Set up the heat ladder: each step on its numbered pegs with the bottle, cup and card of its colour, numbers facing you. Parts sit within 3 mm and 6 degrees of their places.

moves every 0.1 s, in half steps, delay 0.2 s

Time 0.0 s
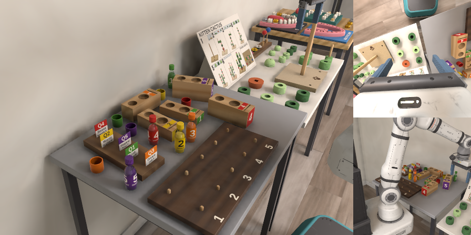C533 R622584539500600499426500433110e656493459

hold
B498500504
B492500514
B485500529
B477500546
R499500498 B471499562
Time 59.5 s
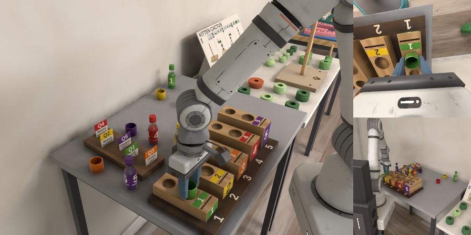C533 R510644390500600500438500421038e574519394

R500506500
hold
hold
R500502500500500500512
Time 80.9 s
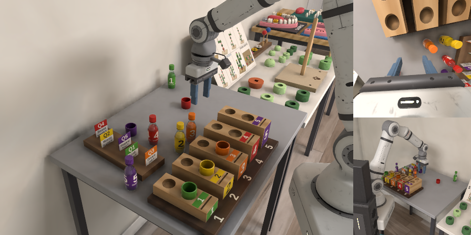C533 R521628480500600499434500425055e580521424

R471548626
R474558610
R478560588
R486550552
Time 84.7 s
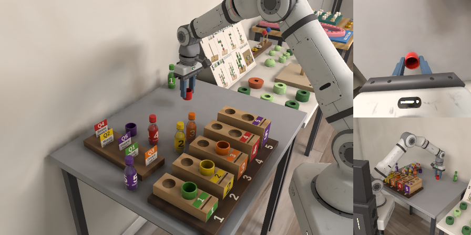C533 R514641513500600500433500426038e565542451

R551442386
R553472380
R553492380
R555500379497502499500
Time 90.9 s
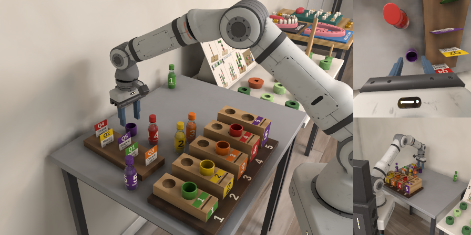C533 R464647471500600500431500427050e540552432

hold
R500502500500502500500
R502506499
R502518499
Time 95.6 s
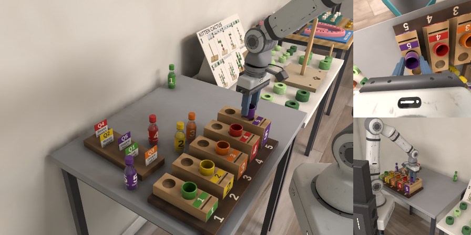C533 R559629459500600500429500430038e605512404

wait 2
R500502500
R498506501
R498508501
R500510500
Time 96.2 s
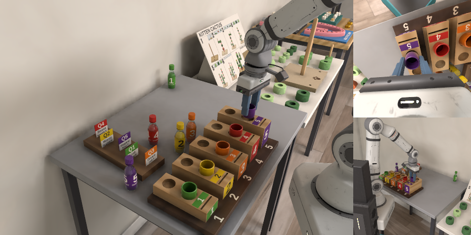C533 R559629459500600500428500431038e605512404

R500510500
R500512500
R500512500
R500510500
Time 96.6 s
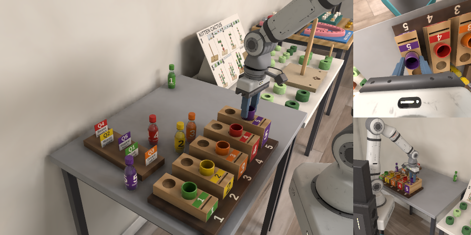C533 R559631459500600500428500430038e604512405

R500508500
R500506500
hold
hold
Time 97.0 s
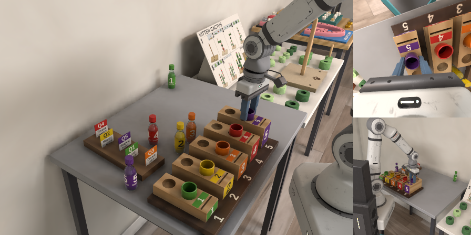C533 R559634459500600500428500431038e602512407

R500502500500500500512
R500500500
hold
hold
hold
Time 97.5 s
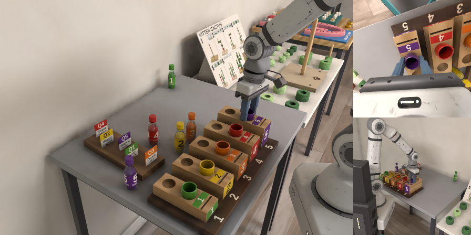C533 R559634459500600500428500431043e602513407

hold
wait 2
R500486500
R500470500
R495456507
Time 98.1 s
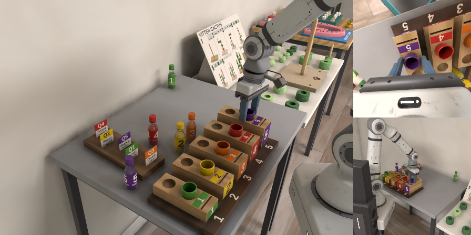C533 R559634459500600500428500430050e602513407

R485454523501500502500
R466472556504500503500
R448490586506500503500
R434500607507500505500
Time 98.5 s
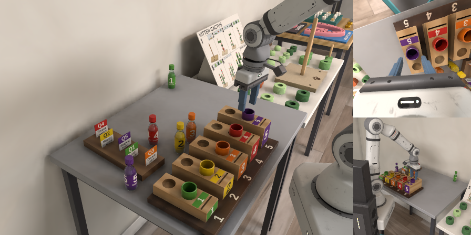C533 R557625463499600501428500431050e605512404

R429500616509500509492
R429500620509500509500
R428500621509500509500
R427500619509500509500
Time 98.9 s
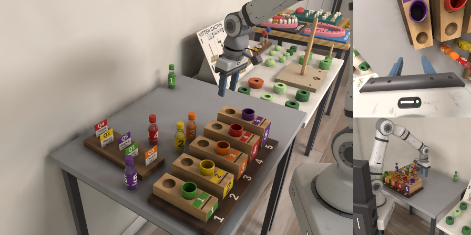C533 R544624482495600505428500430050e594515418

R427500619509500509500
R428500621509500509500
R428500621509500509500
R428500621509500509500
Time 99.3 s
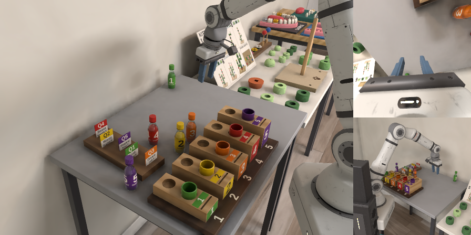C533 R527624511489599511428500430042e583524435

R427500619509500509500
R427500619511500508500
R428500616511500508500
R437504605508500507500
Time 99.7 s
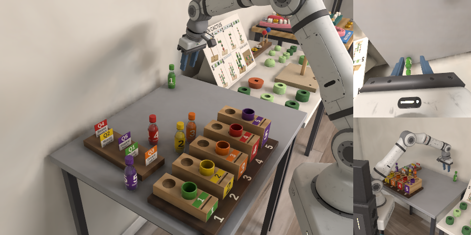C533 R511624536483597517428500430042e572538452

R448508586507500505500
R469512552505500504500
R485514523
R497510508
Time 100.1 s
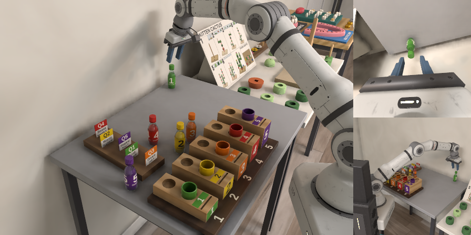C533 R498625556480596521428500430042e563560467

R499506503
hold
hold
hold
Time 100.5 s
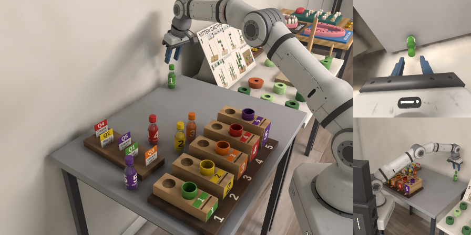C533 R497628558479595522428500430042e562565469

R499502503
R499508503
R501520502
R500526500
R500532500
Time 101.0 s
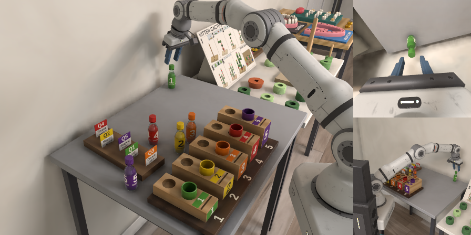C533 R497629558479595522428500430042e561566469

R500530500
R500522500
R500512500
R500504500
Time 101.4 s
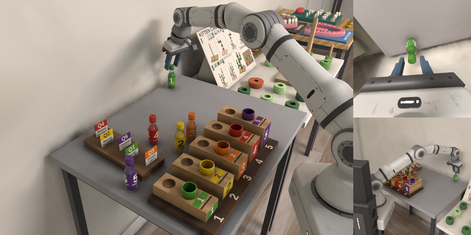C533 R497635558479595522428500430042e561567470

hold
hold
R500500500501500502475
hold
hold
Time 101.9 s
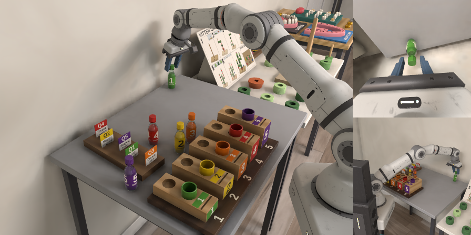C533 R497636558479595522428500430042e561567470

hold
hold
hold
hold
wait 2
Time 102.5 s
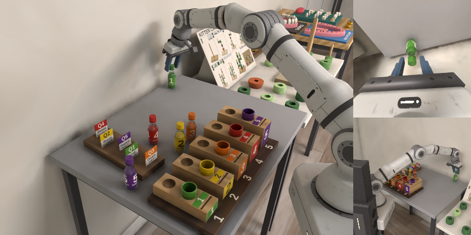C533 R497636558478595522428500430041e561566470

hold
hold
R500498500500500500495
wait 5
R502488499
R501470497
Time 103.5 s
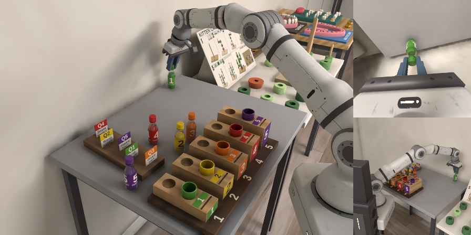C533 R497636558478595522428500430021e561567470

R500438491
R499410476500496500500
R499394442500490500500
R499394406500482500500
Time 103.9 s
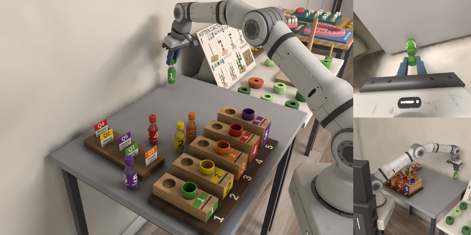C533 R497628557478595522428500430021e562564469

R496412380501478497500
R497438369499476498500
R498468366497474499500
R500488365500474500500
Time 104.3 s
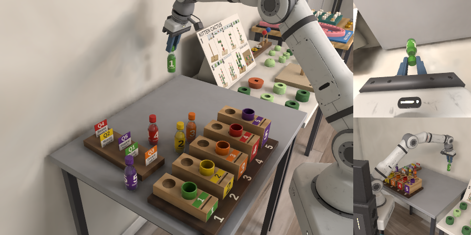C533 R497608536476595520438501421021e567544455

R497498364500476500500
R496500362497476499500
R497500364497474499500
R497500364499474498500
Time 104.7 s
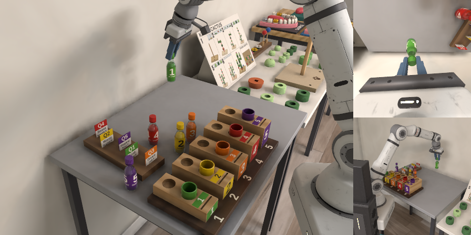C533 R497605507472595515454501411021e574528436

R497498364500476500500
R497498364498476501500
R499500363497474499500
R497500364499474498500
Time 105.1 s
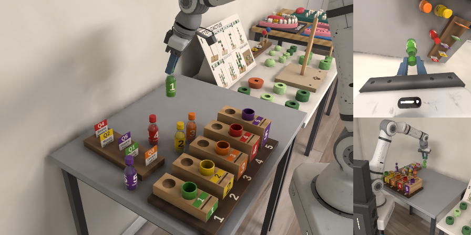C533 R497605478470595510471501404021e581519420

R497502364500474500500
R497506364498474501500
R497512364498476501500
R497520364497476499500
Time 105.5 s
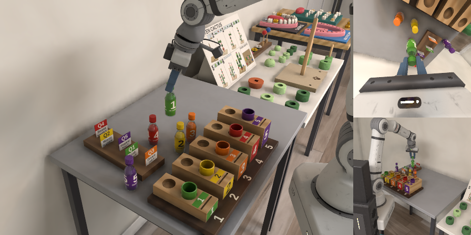C533 R497606449469595504489501401021e589515408

R497526364499474498500
R497532364500474500500
R496538371498476501500
R497540386498480501500
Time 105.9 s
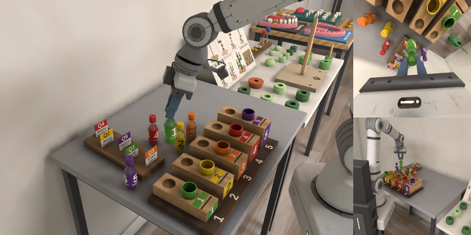C533 R497610420470595498508501400021e594513401

R498538422497486499500
R499532455499492498500
R498524483
R497518495
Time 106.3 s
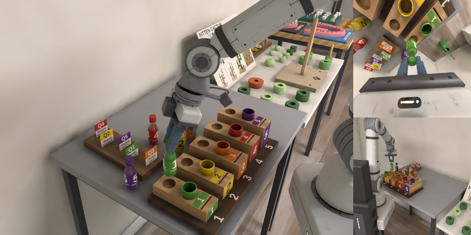C533 R497619400470595494520500402021e593513397

R500510500498500501500
R500504500
hold
hold
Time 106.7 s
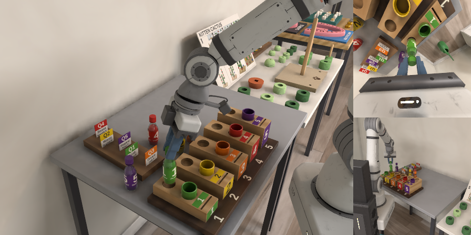C533 R497622399470595493521500402021e591514397

R497502499
R497506499
R497508499
R500508500
R500510500
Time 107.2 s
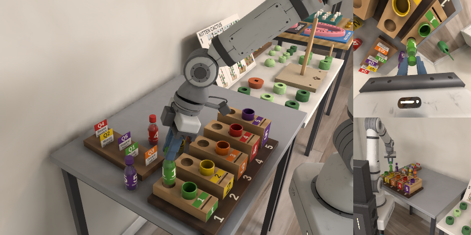C533 R497623398470595493521500402021e590514397

R500512500
R500512500
R500510500
R500508500
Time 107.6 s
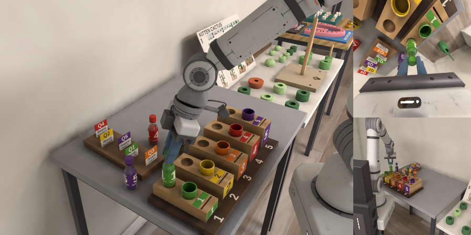C533 R496625398470595493521500402021e588514397

hold
hold
R500500500
hold
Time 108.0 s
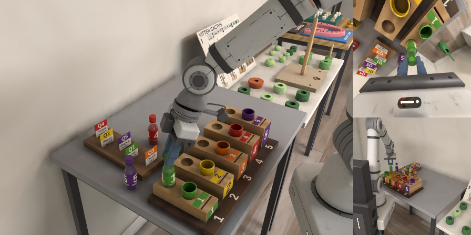C533 R496627398470595493521500402021e587515397

hold
R500500500500500500515
hold
hold
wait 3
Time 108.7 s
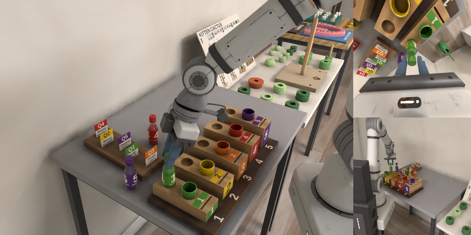C533 R496627398470595493521500402032e587515397

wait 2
R502486499500500500506
R501470502
R503446510502500499500
R505430522503500496500
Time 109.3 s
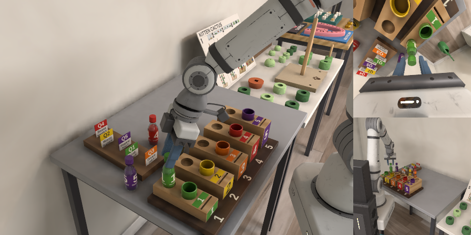C533 R496626398470595493521500402036e588514397

R511438551502500490500
R515462585503500485500
R520492612503500480500
R524512625504500478500
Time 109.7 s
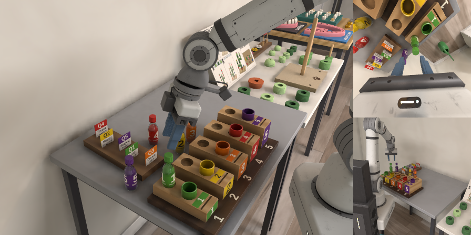C533 R498613404473596494521500402042e594513398

R524530629506500477500
R522544626506500477500
R522554608505500479500
R517556586505500484500
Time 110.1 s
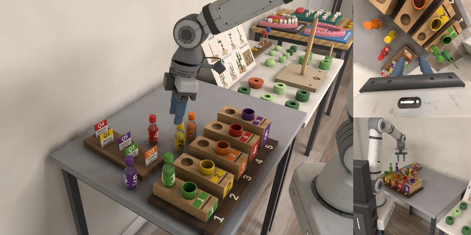C533 R502615429488599497521500402042e587515404

R511548551504500491500
R505538522
R503522505502500499500
R500512500
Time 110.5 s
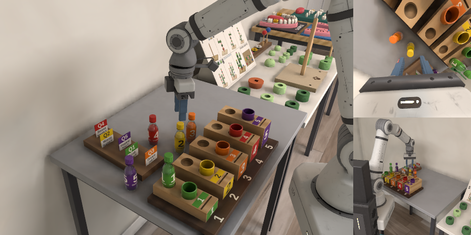C533 R505625447500600499521500402042e577519412

hold
hold
hold
R500502500
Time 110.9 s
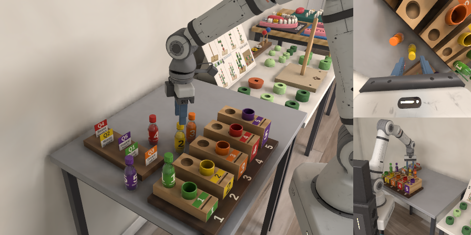C533 R505629448500600500521500402042e575520413

R500508500
R500518500
R500528500
R500534500
R500532500
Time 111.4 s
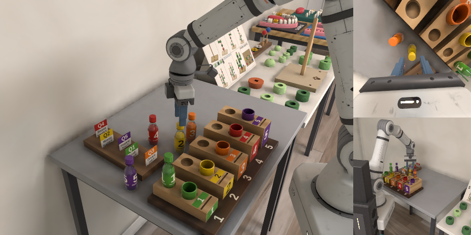C533 R505630448500600500521500402042e574520414

R500522500
R500512500
hold
hold
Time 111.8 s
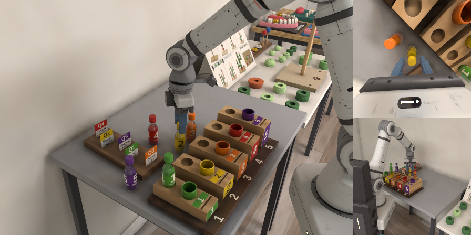C533 R505637448500600500521500402042e571522415

R500498500500502500475
R500500500
R500500500500500500500
hold
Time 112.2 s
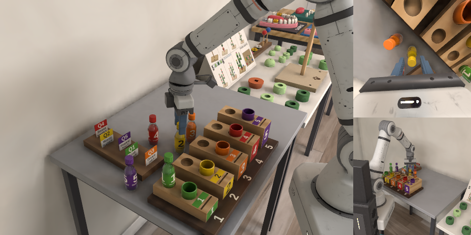C533 R505637448500600500521500402042e571522415

hold
hold
hold
R500500500500500500495
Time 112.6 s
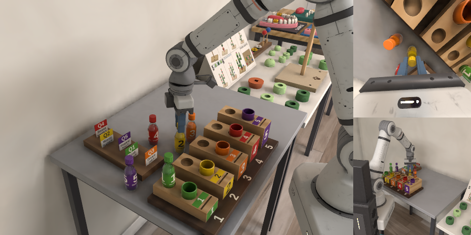C533 R505637448500600500521500402021e571522415

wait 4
R500486500
R501468497500498500500
R502436487500492500500
R504408473500482500500
R508392437500460500500
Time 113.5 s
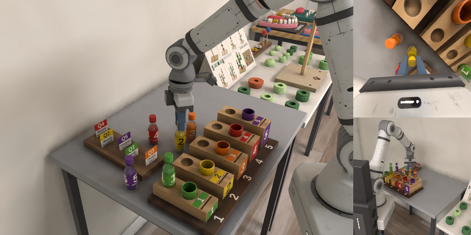C533 R505634447500600500521500402021e572521415

R513398403500438500500
R513432383500426500500
R513470385499426498500
R509508414499444498500
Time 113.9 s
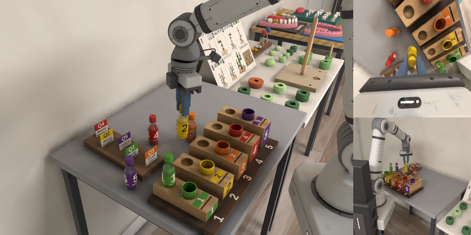C533 R507614435500600501548501412021e585515405

R506534450497466499500
R502544478498484501500
R499540494
R502526499
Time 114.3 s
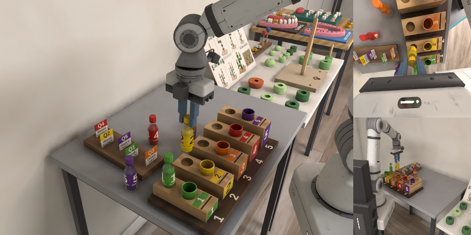C533 R509613417500600500579500438021e590514400

R500514500
R500506500
hold
hold
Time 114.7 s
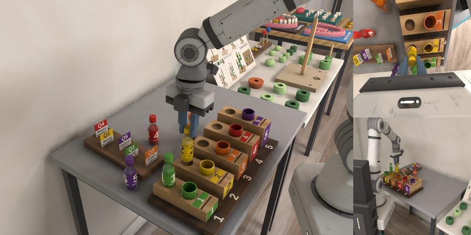C533 R509620416500600500580500440021e588514400

hold
R502502499
R504504498
R502508499
R500508500
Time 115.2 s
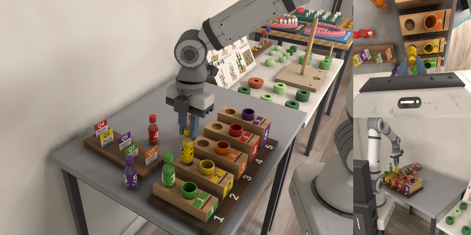C533 R510620416500600500580500440021e588514400

R500510500
R500512500
R500512500
R500510500
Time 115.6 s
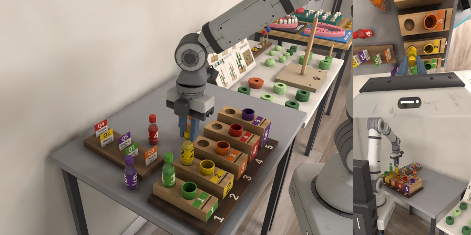C533 R510622416500600500580500440021e587515401

R500506500
R500504500
hold
hold
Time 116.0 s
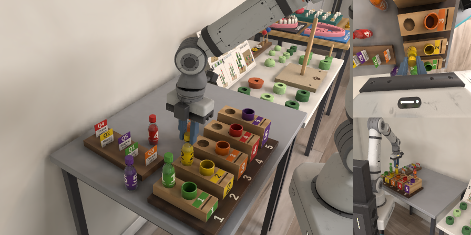C533 R510624416500600500580500440021e586515401

R500502500500500500515
hold
R500500500
hold
hold
